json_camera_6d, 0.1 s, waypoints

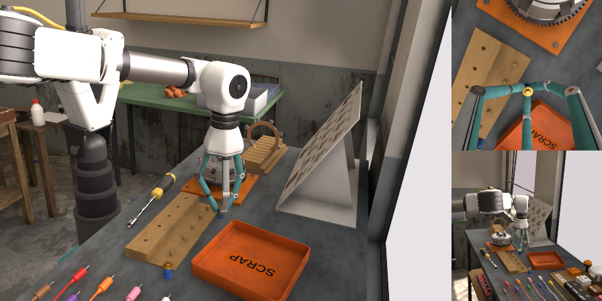R -11 134 811, -4 92 39, 93 18 -31, 11, tips 0 -11 199, 11 6 200, -11 6 199. Base. Camera 482, 4 -92 -40
{"arm": {"position": [-0.011, 0.134, 0.811], "rotation": [0.357, -0.354, 0.864, 0.933, 0.177, -0.313], "gripper": 0.011, "thumb": [0.000, -0.011, 0.199], "index": [0.011, 0.006, 0.200], "middle": [-0.011, 0.006, 0.199]}, "base": [0.000, 0.000, 0.000]}

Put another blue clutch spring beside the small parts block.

{"arm": {"position": [-0.013, 0.142, 0.815], "rotation": [0.345, -0.355, 0.869, 0.938, 0.172, -0.302], "gripper": 0.000, "thumb": [0.000, -0.002, 0.196], "index": [-0.002, -0.003, 0.194], "middle": [0.000, 0.000, 0.195]}, "base": [0.000, 0.000, 0.000]}
